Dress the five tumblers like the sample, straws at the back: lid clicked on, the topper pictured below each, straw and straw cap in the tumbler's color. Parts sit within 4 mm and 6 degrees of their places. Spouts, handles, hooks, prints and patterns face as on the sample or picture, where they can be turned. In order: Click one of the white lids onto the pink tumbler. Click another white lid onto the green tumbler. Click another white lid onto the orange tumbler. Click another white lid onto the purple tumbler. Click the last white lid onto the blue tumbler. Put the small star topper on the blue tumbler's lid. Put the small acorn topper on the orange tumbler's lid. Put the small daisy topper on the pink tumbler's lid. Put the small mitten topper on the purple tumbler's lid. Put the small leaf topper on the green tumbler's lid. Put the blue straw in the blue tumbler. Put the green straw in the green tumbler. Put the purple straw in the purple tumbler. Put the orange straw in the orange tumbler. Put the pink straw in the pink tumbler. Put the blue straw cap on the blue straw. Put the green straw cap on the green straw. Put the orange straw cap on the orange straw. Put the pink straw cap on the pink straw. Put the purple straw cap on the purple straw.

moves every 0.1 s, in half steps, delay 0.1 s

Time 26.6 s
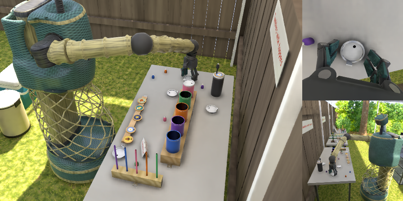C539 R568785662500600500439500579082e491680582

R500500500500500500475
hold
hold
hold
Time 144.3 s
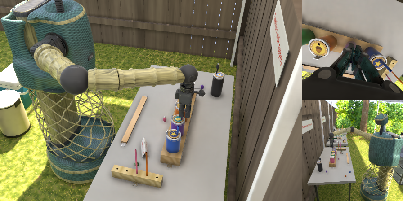C539 R544742519500600500472500404006e430667486

hold
R500500500500500498517
hold
hold
R500498502
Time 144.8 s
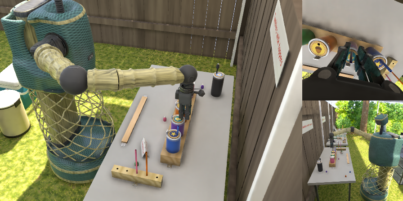C539 R544742519501600500472501404023e429667486

hold
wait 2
R500490502
R500480500
R498466498
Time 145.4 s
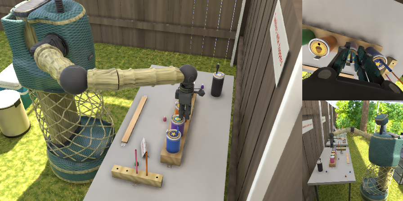C539 R544742519501600500472501404023e429667486

R494454494
R485448479500502502500
R473452463500506502500
R458468441500508500500
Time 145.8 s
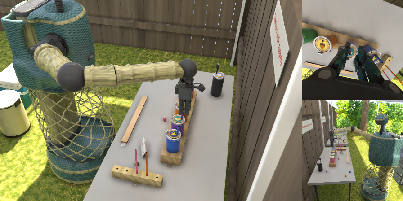C539 R543733517501600500472501404023e426664486

R447482422500510500500
R437492408500512500500
R435498404500512500500
R431500402500512502500
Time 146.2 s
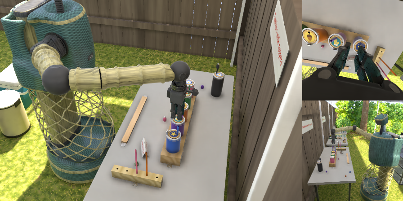C539 R531728500501600500465501406023e413663479

R431500402500512502500e427520470
R433500400498512502500e427524472
R433502400498510502500
R435504406500510500500
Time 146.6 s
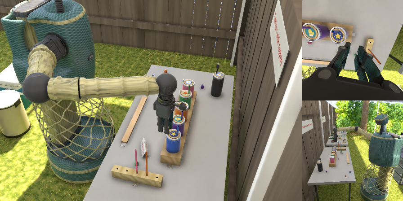C539 R516728478501600500456501410023e396668472

R441506414500510500500
R450508430498510502500
R466510449498508502500
R481508471
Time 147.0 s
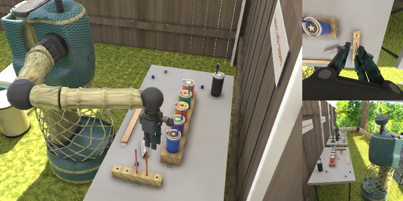C539 R503730459501600500450501414023e383671468

R490506488500502500500
R496504498
hold
hold
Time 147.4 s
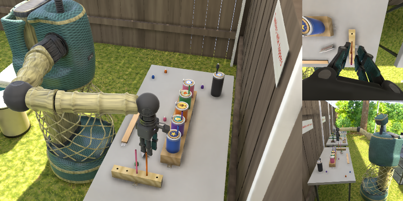C539 R500732454500600501448501415023e381673467

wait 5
R502498502
hold
R500498502
hold
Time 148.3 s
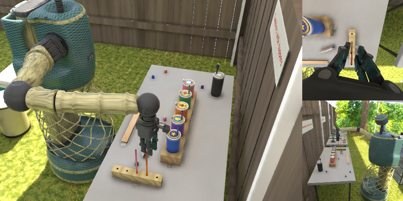C539 R500732454500600500448501415023e381673467

hold
R500506502
R502514502
R502526502
R502536502
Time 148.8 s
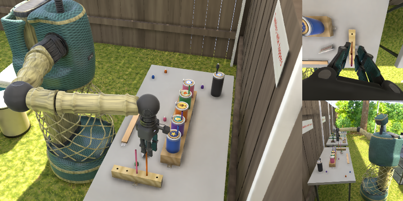C539 R501734454500600500448501415023e381673467

R500540502
R500536502
R500526502
R500514502
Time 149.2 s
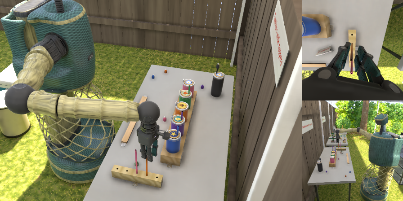C539 R501742455500600500448500415023e381675467

R500506502
hold
hold
R500498500500500500484
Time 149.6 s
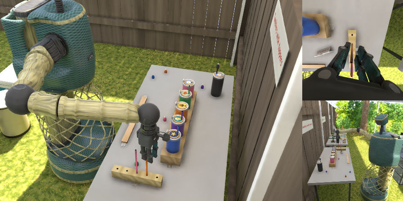C539 R501744455500600500448500415023e382676467

hold
hold
hold
R500498502500500500497
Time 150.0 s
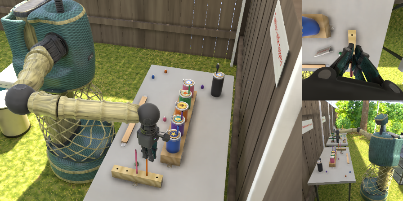C539 R501744454500600500448501415007e382676467

hold
hold
R500490502
R500478502
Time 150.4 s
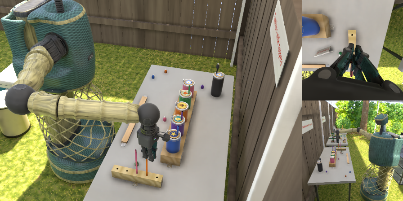C539 R501743454500600501448501415006e382676467

R500458502
R500442502
R500420504
R502404508
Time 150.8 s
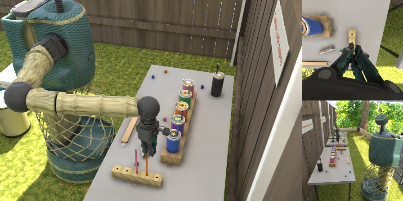C539 R501733454500600501448501415006e381673467

R506388510498496502500
R508382512e516464513
R507380516500496500500
R511382522500494500500
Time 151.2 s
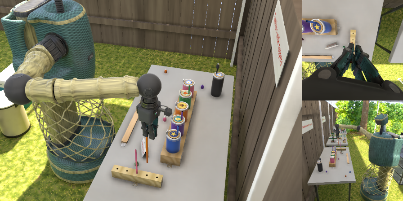C539 R502709456500600500449500414006e383666469

R517394535500492502500
R526410549500492502500
R536430565500494500500
R543452578498494500500
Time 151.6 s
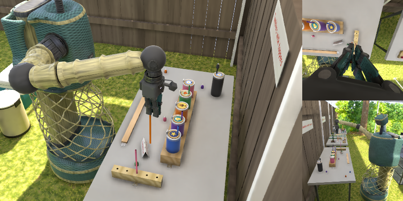C539 R506687465500600500454500411006e388656473

R551472592500494500500
R559486604500494500500
R560494610500492500500
R560498612500492500500
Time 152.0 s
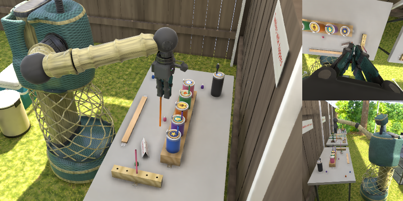C539 R518682485500600500459500409006e399650479

R560500610500494500500
R562500610502494500500
R562500610502494498500
R560500612500494498500e571490542
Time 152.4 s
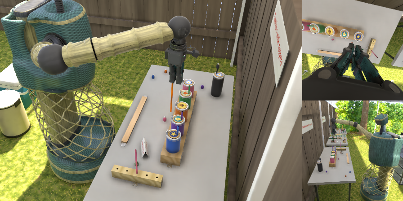C539 R532682509500600500463500407006e413645487

R556508606500494500500
R555520598500492500500
R549536588500492498500
R541550575500494498500
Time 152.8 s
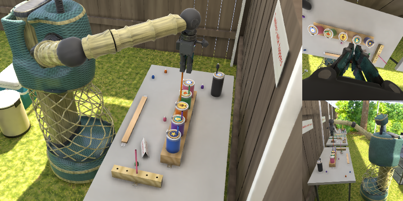C539 R544685532500600499468499405006e429643497

R532558559502494500500
R523562543502496500500
R515556527
R508542514500498498500
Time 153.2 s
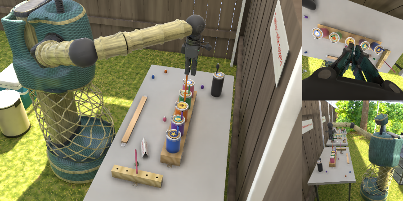C539 R551698544499600500472500404006e438646502

R502526506
R500512504
R500504502
R500502502
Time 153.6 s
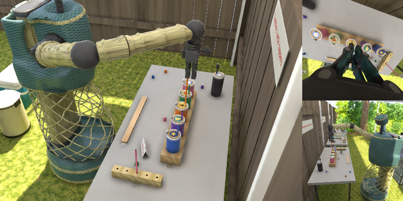C539 R551703545500600500472500404006e440649502

hold
R500500500
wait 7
R498500500
hold
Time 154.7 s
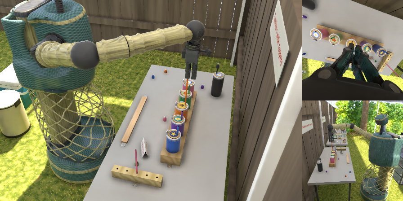C539 R551703545500600500472500404006e440649502

hold
hold
R502502502
R502506502
R500508500
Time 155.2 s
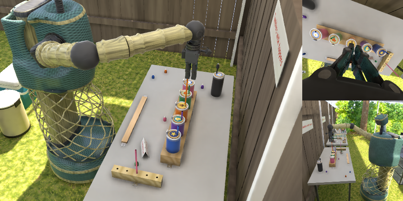C539 R551703545500600500472500404006e440649501

R500510500
R500510500
R500508502
R500506502
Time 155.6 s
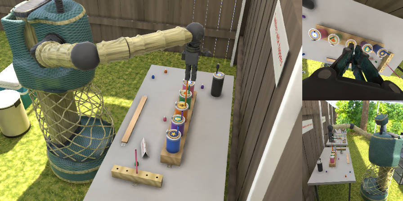C539 R551706545500600500472500404006e440650501

R500506502
R500506500
R500508500
R500506502
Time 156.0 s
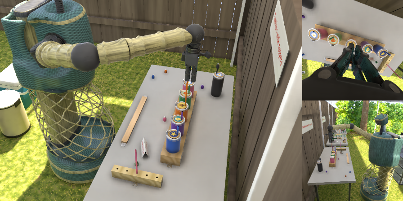C539 R551707545500600500472500404006e440650501

hold
hold
R500510500
R500524500
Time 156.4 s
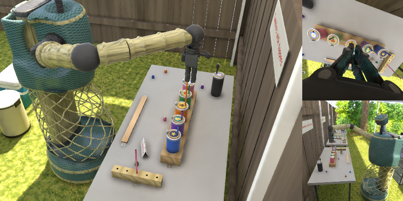C539 R551708545500600500472500404006e440651501

R500546500
R498562502
R498576502
R498582500
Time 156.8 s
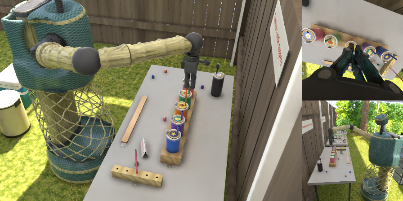C539 R551719545500600500472500404006e441655499

R498584500502500498500
R498578502
R500562500
R500546502
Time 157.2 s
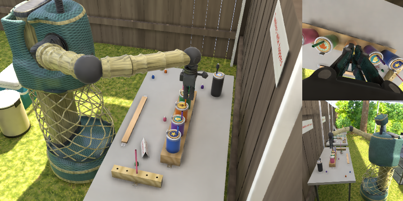C539 R551737545501600501472501404006e442662497

R500526502
R498510500
R498502500
hold
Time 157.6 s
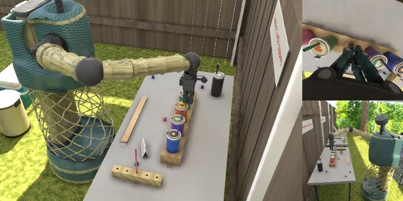C539 R551742545501600501472501404006e442665496

hold
R500500500
R500500498
hold
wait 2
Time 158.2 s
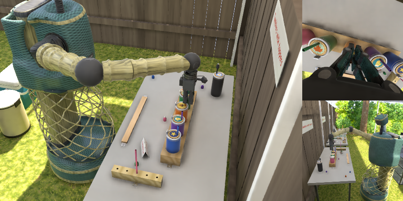C539 R551742545501600501472501404006e442665496

R500500502500498498517
hold
R500500500500500500500
hold
hold
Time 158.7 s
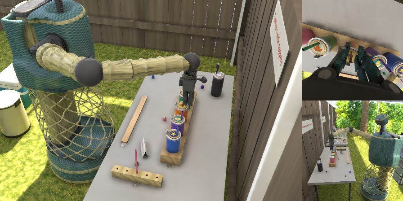C539 R551742545502600501473501404023e442665496

hold
R500490502
R500478500
R498464498
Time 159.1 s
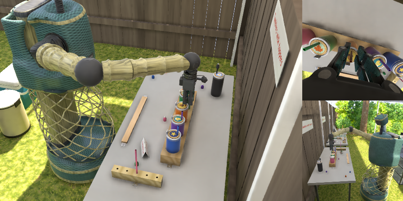C539 R551741545501600501473501404023e442665496

R494454494
R483450479500502500500
R471454461500504500500
R456468438500506500500
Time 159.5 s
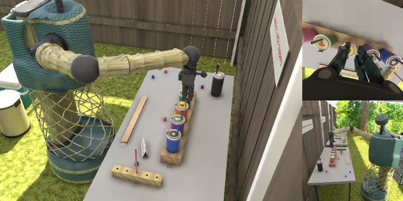C539 R548731542502600501472501404023e439661495

R445482420500506502500
R435492408500506502500
R431498404500506500500
R427500400500506500500
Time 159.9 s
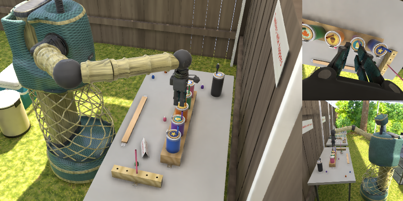C539 R536728523502600501468501405023e424660486

R427500400500506502500
R429500400498506502500
R429500400498508502500
R427502402500508502500
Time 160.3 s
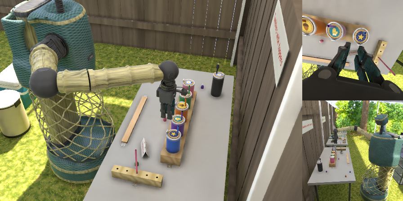C539 R520728501502600500463501407023e405663476

R429500402500506502500
R431500402498506502500
R429500402498506502500e425532477
R433502406500506502500e431532482
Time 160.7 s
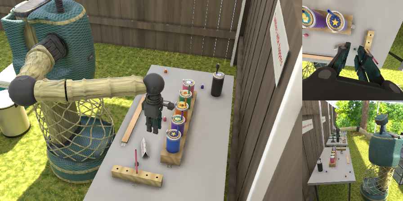C539 R504728479501600500458501409023e386668469

R437506412500506502500
R450510430498506500500
R464508449498504500500
R479508469
